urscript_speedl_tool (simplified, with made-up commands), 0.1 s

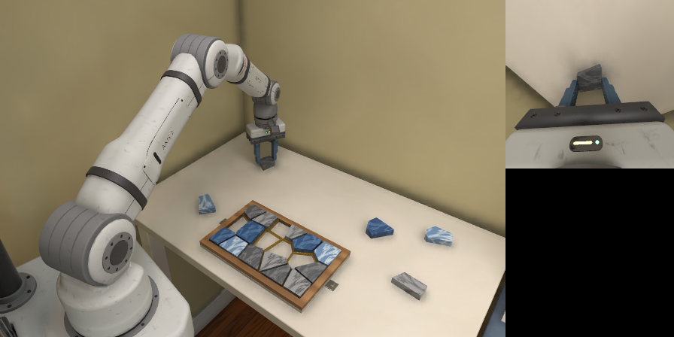R 24 704 1068, 0 100 -1, -94 0 -35, 44. Camera 729, -1 57 82, 100 3 0

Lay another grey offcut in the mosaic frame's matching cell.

speedl(in_tool([0.011, 0.010, -0.060, 0.00, 0.00, 0.00]), a=5)
rq_move(177)
